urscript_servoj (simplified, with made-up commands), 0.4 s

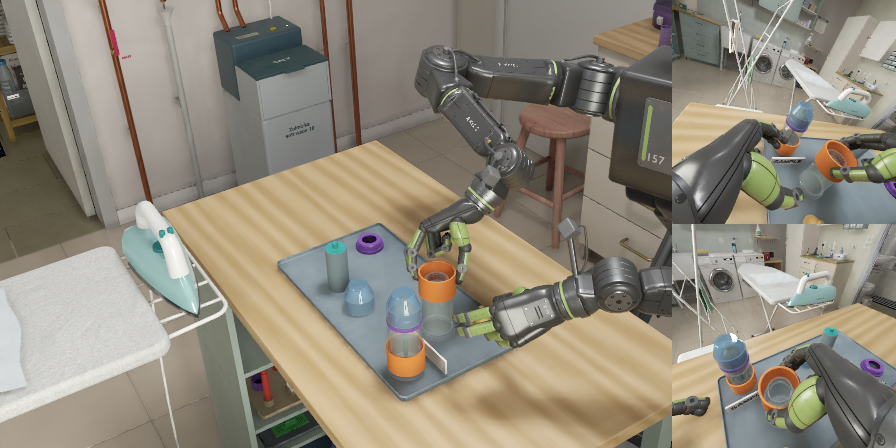R joints 108 41 -111 111 51 -83 151, 570 -195 945, 50 27 -83, 46 -89 -1, 56, tips 13 10 124, 24 81 125, 7 82 125, -10 43 56, -22 42 51. L joints 71 22 -71 79 -103 34 -119, 595 -85 936, -13 -82 -56, -99 16 0, 69, tips 15 -5 124, 23 -89 126, 6 -89 125, -9 -40 66, -22 -39 59. Torso joints 336. Base. Camera 1434 517 1774, -56 -63 -54, -71 70 -8
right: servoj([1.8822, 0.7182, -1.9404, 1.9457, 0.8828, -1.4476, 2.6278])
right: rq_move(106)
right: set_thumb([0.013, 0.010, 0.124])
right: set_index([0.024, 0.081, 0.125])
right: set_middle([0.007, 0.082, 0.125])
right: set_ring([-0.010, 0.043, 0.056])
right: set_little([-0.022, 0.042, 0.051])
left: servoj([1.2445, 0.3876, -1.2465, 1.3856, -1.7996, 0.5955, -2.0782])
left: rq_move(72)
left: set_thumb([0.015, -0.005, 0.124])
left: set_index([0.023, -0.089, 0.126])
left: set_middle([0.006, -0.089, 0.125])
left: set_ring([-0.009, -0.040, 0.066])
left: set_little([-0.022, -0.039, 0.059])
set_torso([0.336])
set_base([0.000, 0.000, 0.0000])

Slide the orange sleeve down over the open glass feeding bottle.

right: servoj([1.8482, 0.6061, -1.9112, 1.8687, 0.9456, -1.6300, 2.7969])
right: rq_move(145)
right: set_thumb([0.018, 0.054, 0.112])
right: set_index([0.022, 0.058, 0.121])
right: set_middle([0.006, 0.059, 0.119])
right: set_ring([-0.011, 0.042, 0.056])
right: set_little([-0.021, 0.042, 0.051])
left: rq_move(73)
left: set_thumb([0.015, -0.004, 0.124])
left: set_little([-0.021, -0.039, 0.059])
set_base([0.000, 0.000, -0.0004])
